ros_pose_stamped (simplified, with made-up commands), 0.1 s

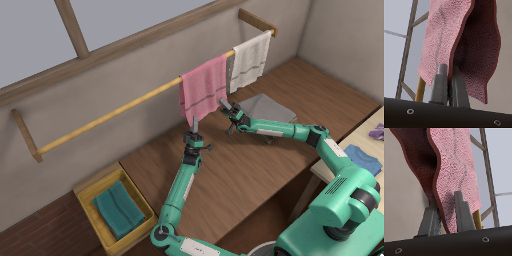R 747 -115 350, 40 44 80, -89 0 45, 18. L 735 47 342, 40 -44 80, 89 -1 -45, 3. Base. Camera 49 529 1258, 54 -36 -76, -60 -80 -4
right_pose: {position: {x: 0.7468, y: -0.1145, z: 0.3499}, orientation: {x: 0.002, y: 0.314, z: 0.708, w: 0.633}}
right_gripper: {position: 0.0175}
left_pose: {position: {x: 0.7346, y: 0.0467, z: 0.3416}, orientation: {x: -0.005, y: 0.314, z: -0.709, w: 0.631}}
left_gripper: {position: 0.0032}
base: {forward: 0.0000, left: 0.0000, turn_left: 0.000}

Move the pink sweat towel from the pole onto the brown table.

right_pose: {position: {x: 0.7342, y: -0.1147, z: 0.3436}, orientation: {x: 0.002, y: 0.314, z: 0.708, w: 0.633}}
left_pose: {position: {x: 0.7218, y: 0.0464, z: 0.3425}, orientation: {x: -0.005, y: 0.314, z: -0.709, w: 0.631}}
left_gripper: {position: 0.0000}
base: {forward: 0.0000, left: -0.0001, turn_left: 0.000}
